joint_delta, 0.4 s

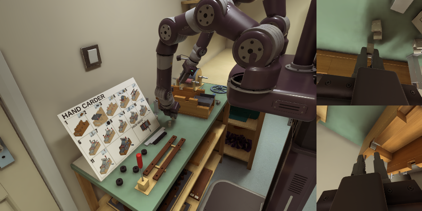R joints 6 14 76 67 122 8 7, 504 -209 158, 48 7 -87, -65 70 -30, 22. L joints -8 58 37 77 94 29 13, 432 26 43, 7 -50 -86, 99 11 2, 13. Torso joints 823. Base. Camera -5 752 581, 52 -70 -48, -82 -56 -7

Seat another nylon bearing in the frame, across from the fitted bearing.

R595766066730048594601500 L480352468634463490608487 B500500500
